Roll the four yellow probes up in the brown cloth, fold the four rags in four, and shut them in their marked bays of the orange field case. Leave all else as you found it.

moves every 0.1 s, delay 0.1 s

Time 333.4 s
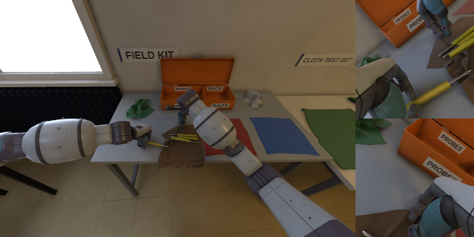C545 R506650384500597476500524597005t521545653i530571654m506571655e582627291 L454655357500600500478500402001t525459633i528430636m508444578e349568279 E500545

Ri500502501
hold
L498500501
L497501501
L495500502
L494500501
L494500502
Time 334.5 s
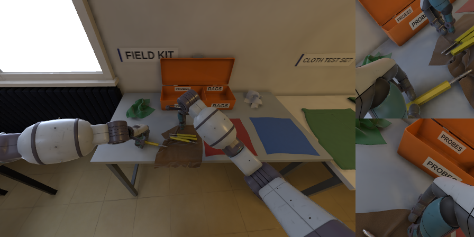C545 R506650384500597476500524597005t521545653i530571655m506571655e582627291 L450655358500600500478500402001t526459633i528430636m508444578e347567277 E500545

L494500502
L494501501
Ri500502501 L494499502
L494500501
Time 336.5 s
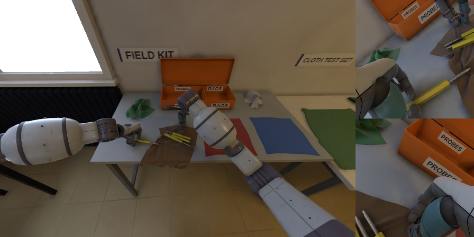C545 R506650384500597476500524597005t521545653i530570655m506571655e582627291 L438655360500600500478500402001t526459633i528430636m508444578e342563271 E500545

L494502502
L495502502
L496502501
Ri500502501 L497503500
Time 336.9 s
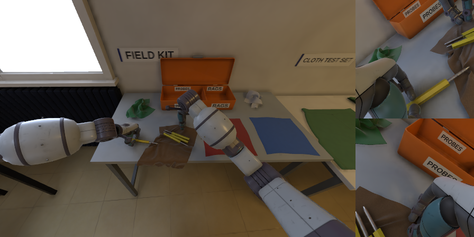C545 R506650383500597476500524597005t521545653i530571654m506571655e582627291 L436656361500600500478500402001t526459633i528430635m508444578e341563269 E500545

Lt499495498
R500500500 L500500500
hold
hold
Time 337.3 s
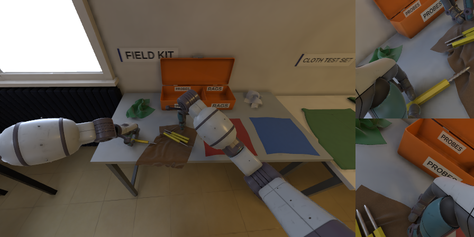C545 R506650383500597476500524597006t521545653i530571655m506571655e582627292 L435656361500600500478500402001t525459633i528430635m508444578e341563269 E500545

hold
Ri500501501
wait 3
R500496500 L501501500
R500490500
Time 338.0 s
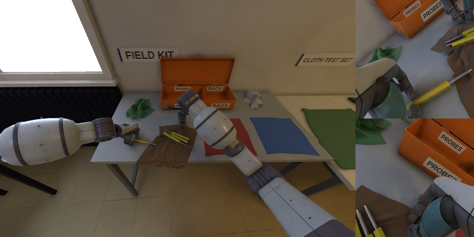C545 R506650383500597476500524597005t521545653i530571655m506571655e582627292 L435656361500600500478500402001t525459633i528430635m508444578e341563269 E500545

R500481499
R500476494i500499499
R499478482501500500500
R500484469501500500500
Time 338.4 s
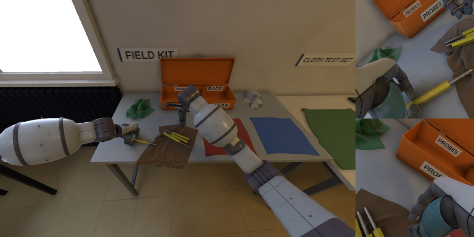C545 R506643382500597476500524597006t521545653i530572655m506571655e582626293 L435656361500600500478500402001t525459633i528430635m508444578e341563269 E500545

R500492460501500500500
R499497458501500500500
R499501457501500500500e513511479
R499501458501500500500
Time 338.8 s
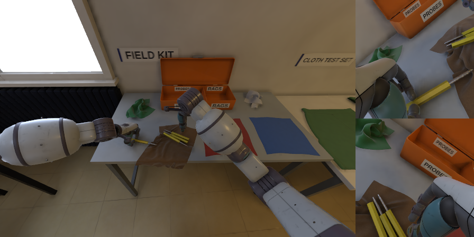C545 R506639368499598479500521598005t521545653i530571654m506571655e586630287 L435656361500600500478500402001t525459633i528430635m508444578e341563269 E500545

R500500458501500499500
R500502457
R500504458501500500500
R499508460
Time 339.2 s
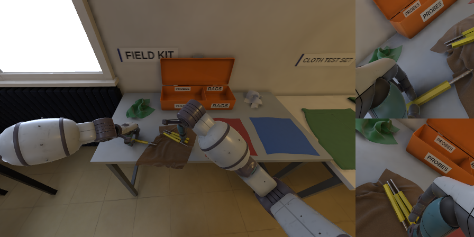C545 R506639351500598482500518598005t521545653i530571654m506571655e591634278 L435656361500600500478500402001t525459633i528430635m508444578e341563269 E500545

R500514468
R500519478
R499519488500500499500
R499515494e506502492
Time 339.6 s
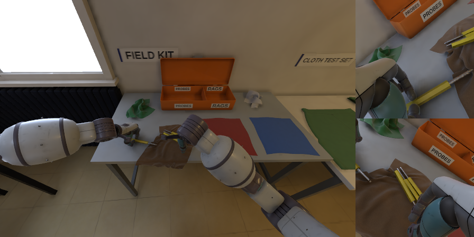C545 R506644338499598483500517598005t521545653i530571654m506571655e594639268 L435656361500600500478500402001t525459633i528430635m508444578e341563270 E500545

R500508498
hold
R500500500
hold
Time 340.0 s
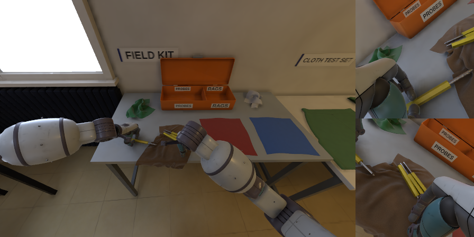C545 R506648336500599483500517599005t521545653i530571654m506571655e596639266 L435656361500600500478500402001t525459633i528430635m508444578e341563269 E500545

hold
R500501500
R500503500
R500504500
R500503500
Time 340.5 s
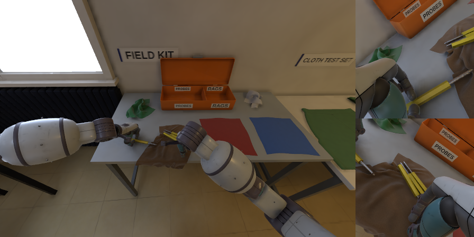C545 R506649336500599483500517599005t521545653i530571654m506571655e596639266 L435656361500600500478500402001t525459633i528430635m508444578e341563269 E500545

R500503500
R499503500
R499503500
R500503500500499501500
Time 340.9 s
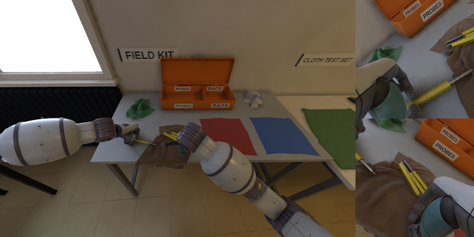C545 R505650336500599483500517599005t521545653i530571654m506571655e596640265 L435656361500600500478500402001t525459633i528430635m508444578e341563269 E500545

R500504500
R500504500
R500500500 L500500500
hold
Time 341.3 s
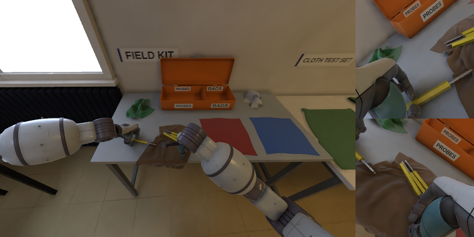C545 R505651336499599483499517599005t521545653i530570654m506571654e596640264 L435656361500600500478500402001t525459633i528430635m508444578e341563269 E500545

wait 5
R500501500
R501502500i500501501
R503502500
R504502501499499499500
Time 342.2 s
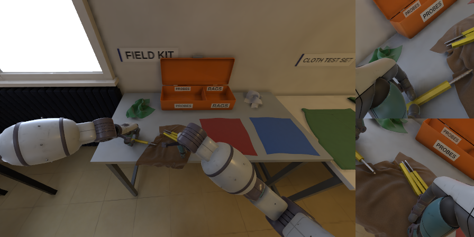C545 R506651336499599483499517599005t521545653i530570654m506571655e597640264 L435656361500600500478500402001t525459633i528430636m508444578e341563269 E500545

R506503501
R507502502500499500500
R508502501500499500500i501504501
R508502501500498500500
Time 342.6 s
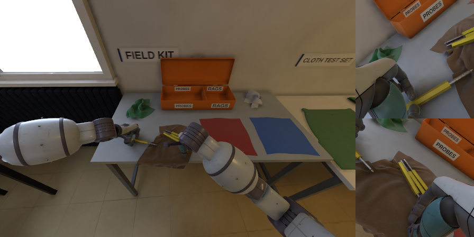C545 R508651337500598483498517598004t521545653i530568654m506571655e598639264 L435656361500600500478500402001t525459633i528430636m508444578e342563269 E500545

R508502501
R508502502i500504501
R507502501499499500500
R507502501499498500500i500504501
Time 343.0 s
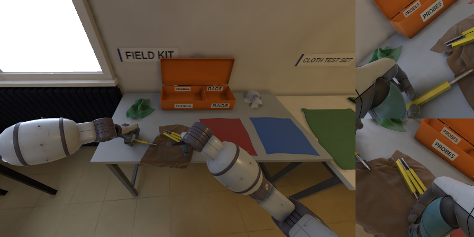C545 R511651337500599483497517598005t521545654i530570654m506571655e601638263 L435656361500600500478500402001t525459633i528430636m508444578e341563269 E500545

R508502501500498499500
R508502501500498499500i499504501
R508502501
R508502502500499500500
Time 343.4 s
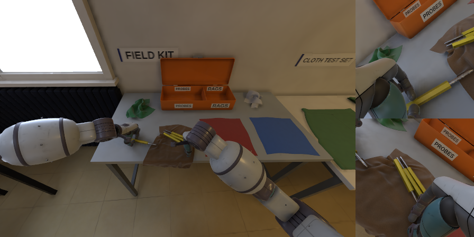C545 R513651338501599483494517598005t521545654i530570654m506571655e604637263 L435656361500600500478500402001t525459633i528430636m508444578e341563269 E500545

R508502502500499500500
R508502501499498500500
R507502501
R508503501500499499500i501503501
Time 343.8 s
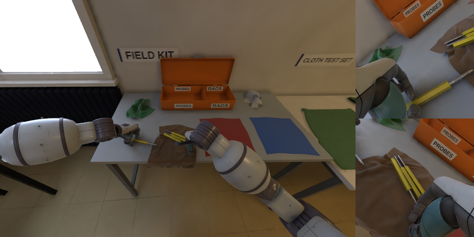C545 R516650338501598483492517598006t521545654i529571655m506571655e606636262 L435656361500600500478500402001t525459633i528430636m508444578e341563269 E500545

R508502501500499499500
R508502501500498500500
R508502501
R508502501499499500500i500502501
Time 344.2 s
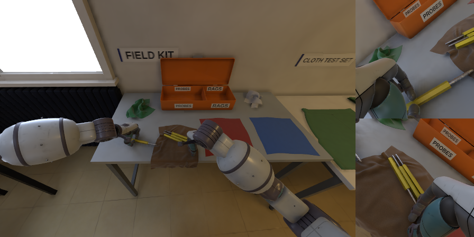C545 R519650339502599483490517598006t521545654i530571655m506571655e609635261 L435656361500600500478500402001t525459633i528430636m508444578e342563269 E500545

R508502502499499499500
R508502502500498499500
R507502501
R506502500500499500500
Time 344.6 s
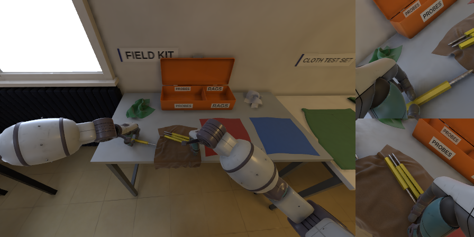C545 R522650340502598483488517598005t521545654i530571655m506571655e612634260 L435656361500600500478500402001t525459633i528430636m508444578e342563269 E500545

R505502501499499500500i499502500
R504502501
R503502501
hold
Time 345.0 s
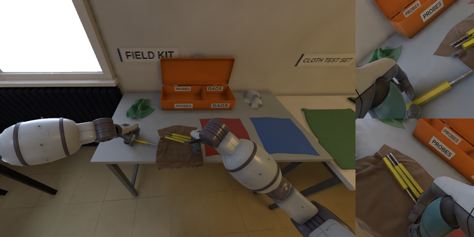C545 R524651340502598482487518597005t521545654i529571654m506571655e613633259 L435656361500600500478500402001t525459633i528430636m508444578e341563269 E500545

hold
hold
Ri501502501
hold
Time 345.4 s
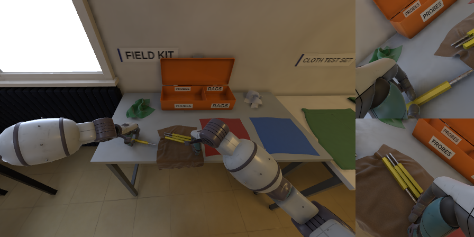C545 R524651340502598482487518597005t521545654i529571654m506571655e613633259 L435656361500600500478500402001t525459633i528430636m508444578e341563269 E500545

hold
hold
hold
hold
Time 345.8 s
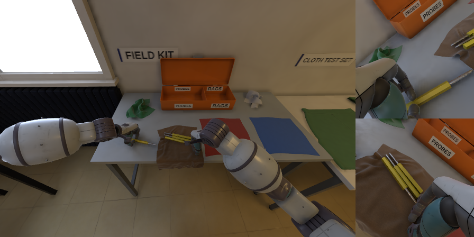C545 R524651340502598482487518597005t521545654i530570655m506571655e613633259 L435656361500600500478500402001t525459633i528430636m508444578e341563269 E500545

hold
Lt501497499i500503499
Lt500499500i500501500
Ri500503501 Lt500501500i500499500
L500501500
Lt500501500i500499500
Lt500501500i500499500
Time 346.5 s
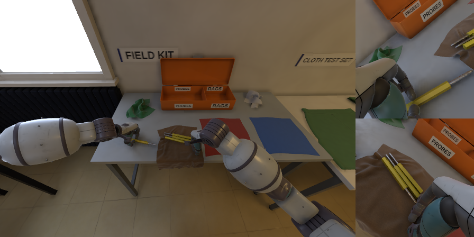C545 R524651340502598482487518597005t521545654i530571655m506571655e613633259 L435656361500600500478500402003t525460633i528429636m508444578e341563269 E500545

Lt500502500i500498500
L500501501t500504500i499496500
Ri499503501 Li500497500
Lt500501500i499496500m500501506
Li499497500m500502509
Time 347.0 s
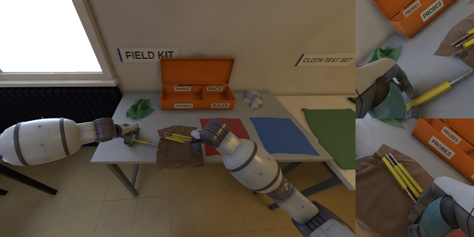C545 R524650340502598482487518597005t521545654i530571655m506571655e613633259 L435656361500600500478500402008t525463633i527425636m508444578e342563270 E500545

Lt500501500i499495500m500502509
Ri500503501 Lm500500507
Ri501503501 Li500498500m500500505
L500501500i500499500m500500504
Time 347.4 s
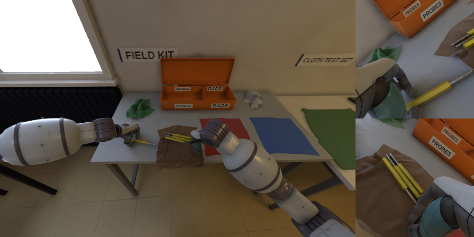C545 R524650340502598482487518597005t521545654i529571655m506571655e613633259 L435656361500600500478500402010t525464633i526420636m508446589e342563270 E500545

Lt499502500i499497499m500500502
hold
hold
Lt500501500
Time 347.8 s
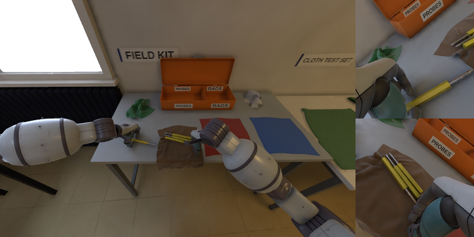C545 R524650340502598482487518597005t521545654i530571655m506571655e613633259 L435656361500600500478500402013t524465633i526417635m508446593e342563269 E500545

hold
Ri500503500
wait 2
R500501500
R500497500i500502501 L500498500
R500491500 L500496500
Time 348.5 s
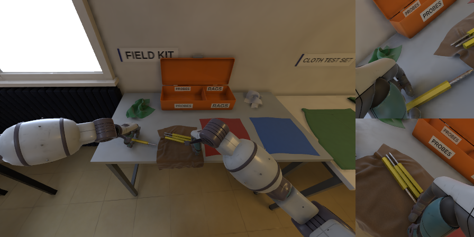C545 R524651340503598482487518597006t521545654i530571654m506571655e613633259 L435656361500600500478500402014t524466633i526417635m508446593e342563269 E500545

R500483502i500500501 L500493500
R500477505500501501500t500499500i500499500m500501500 L501492500
R499477515500502504500 L504492499
R500481526500504507500 L508493497
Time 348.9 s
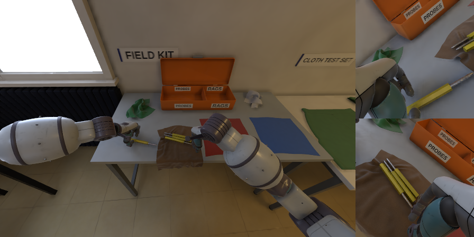C545 R524642343500598483488517598007t521544654i530572655m506571655e612632264 L436653361500600500478500402014t524466633i526417635m508446593e341562269 E500545

R500489535499505510500t500499500i500501500m500501500 L511494496
R500496538499506511500m500501500 L513495496i500501500
R500499539500506511500t500498500i500501500m500502500 L513497496
R500499539500506511500t500499500m500501500 L513500496
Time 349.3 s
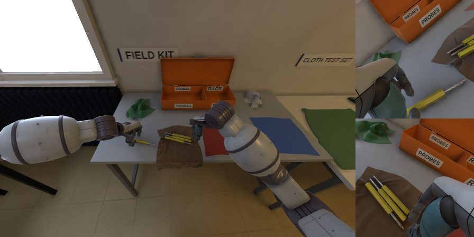C545 R523639355487597481492518598009t521543654i530573655m506572655e609632267 L440651359500600500478500402014t524466633i526417635m508446593e342563270 E500545

R500499538500506511500t500498500i500502500m500502500 L513502496
R500500538500506510500t500499500i500501500m500501500 L513503496
R499501534501505509500t500498500i500502500m500502500 L510505497t500498500i500502500m500500499
R500500529501505508500 L506507498t500499500i500501500m500500501e503502505
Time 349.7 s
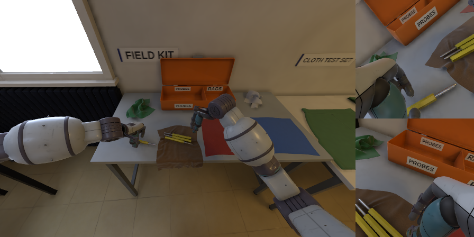C545 R522639371471594482497518598012t521542654i530574655m506574655e603633271 L446652358500600500478500402014t524466633i526418635m508446593e344565273 E500545

R500500521501504506500 L502507499m500500501
R500500514501503504500 L500504500
R500500507501501502500
hold
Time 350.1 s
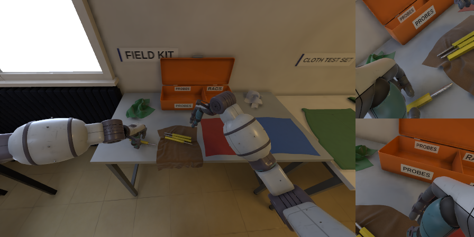C545 R522638379463591484500518598015t521540654i530575655m506576655e600633273 L446654357500600500478500402012t524465633i526419635m508446593e345565274 E500545

hold
hold
L501502499
L501503497
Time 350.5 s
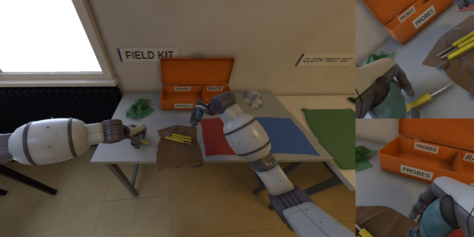C545 R522638379463592484500517599015t521540654i530575655m506576655e600633273 L446654357500600500478500402012t524465633i526419635m508446593e345565274 E500545

hold
L500501499
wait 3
L500501500
L500503500500501500500
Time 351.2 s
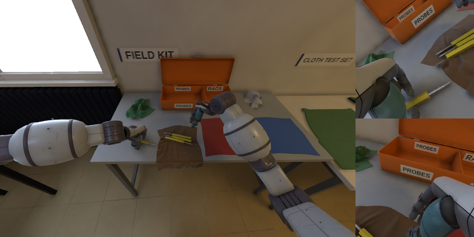C545 R522638379463592484500517599015t521540654i530575655m506576655e600633273 L447655357500600500478500402012t524465633i526419635m508446593e345566274 E500545

L500503500
L500503500
L500503500
L500503500
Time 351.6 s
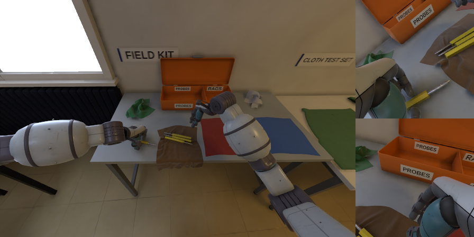C545 R522638379463592484500517599015t521540654i530575655m506576655e600633273 L447656357500600500477500403012t524465633i526419635m508446593e345566274 E500545

L500503501
L499503501
L499503500i500499501
L500500500
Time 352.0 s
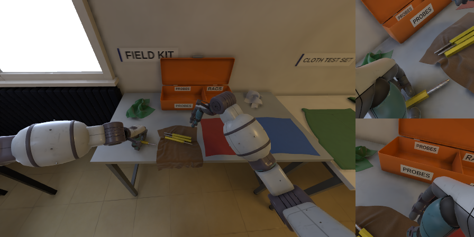C545 R522638379463592484500517599015t521540654i530575655m506576655e600633273 L447657357500600500477500403012t524465633i526419634m508446593e345567274 E500545

hold
hold
hold
Li499498501
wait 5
Lt500498500i500501501
Lt500495500i500504500
Li500505500
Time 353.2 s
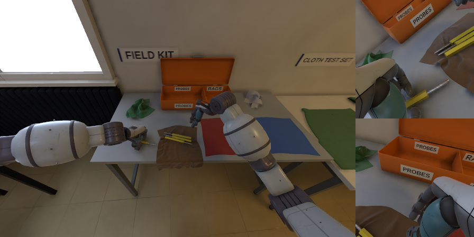C545 R522638379463592484500517599015t521540654i530575655m506576655e600633273 L447657357500600500477500403012t524465633i526419635m508446593e345567274 E500545

Li501505500
Li500504500
Lt500499500i500504500
Lt500498500i500504500
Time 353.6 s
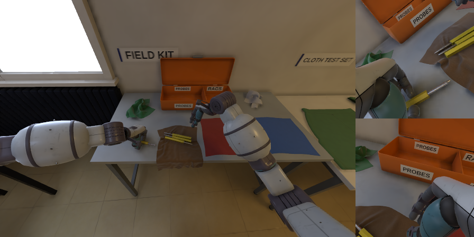C545 R522638379463592484500517599015t521540654i530575655m506576655e600633273 L447657357500600500477500403004t524460633i527425635m508446593e345567274 E500545

L500501500t500500501i500500501
Lt500499499i500500499m500500499
Lt500498498i500502499m500501496
hold
